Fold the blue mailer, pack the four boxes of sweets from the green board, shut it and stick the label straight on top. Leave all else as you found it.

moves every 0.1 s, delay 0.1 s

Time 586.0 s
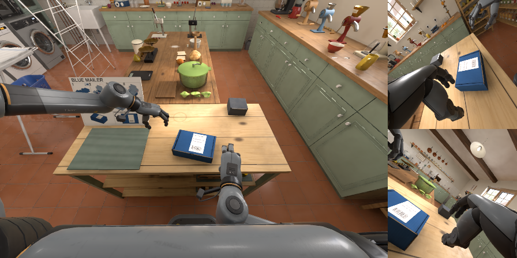C551 R534623309514581557518441579052t517512624i527581625m506582625r487540566e607606230 L458621351502600501405502468062t517492623i527414625m506414625r487460566e391530283 E499552

hold
hold
hold
hold
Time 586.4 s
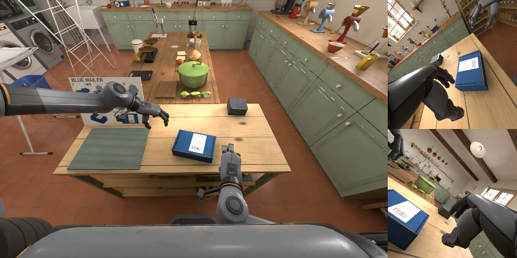C551 R534623309514581557518441579052t517512624i527581625m506582625r487540566e607606230 L458621351502600501405502468062t517492623i527414625m506414625r487460566e391530283 E499552

hold
hold
hold
hold
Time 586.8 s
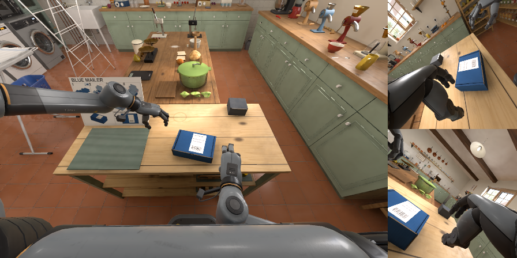C551 R534623309514581557518441579052t517512624i527581625m506582625r487540566e607606230 L458621351502600501405502468062t517492623i527414625m506414625r487460566e391530283 E499552

done
